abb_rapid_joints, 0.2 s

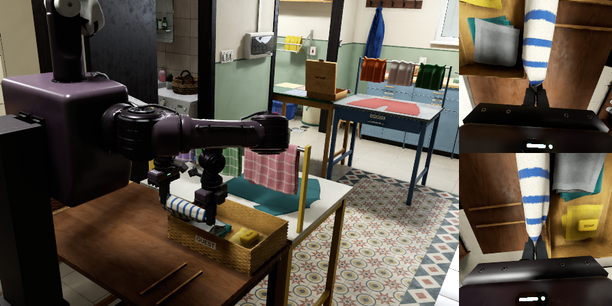R joints 87 39 -107 109 -72 -8 69, 417 -144 176, 0 0 -100, 100 -1 0, 4. L joints 88 25 -108 102 -72 -6 76, 421 74 177, 0 0 -100, -100 0 0, 4. Torso joints 867. Base. Camera -487 -890 839, 75 56 -34, 61 -79 3
T_ROB_R: MoveAbsJ [87.2,39.0,-107.4,108.6,-72.0,-8.5,68.9], vmax, fine, tool0;
T_ROB_R: g_MoveTo 3.9;
T_ROB_L: MoveAbsJ [88.1,25.4,-107.9,102.3,-72.0,-5.8,76.1], vmax, fine, tool0;
T_ROB_L: g_MoveTo 3.6;
Set_torso [866.7];
Set_base [0.0,0.0,0.0];

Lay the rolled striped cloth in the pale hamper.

T_ROB_R: MoveAbsJ [87.6,40.7,-107.5,107.5,-71.9,-7.8,66.2], vmax, fine, tool0;
T_ROB_R: g_MoveTo 1.2;
T_ROB_L: MoveAbsJ [88.0,22.8,-107.3,99.3,-72.4,-4.9,75.8], vmax, fine, tool0;
T_ROB_L: g_MoveTo 1.4;
Set_base [-0.1,-0.1,0.0];
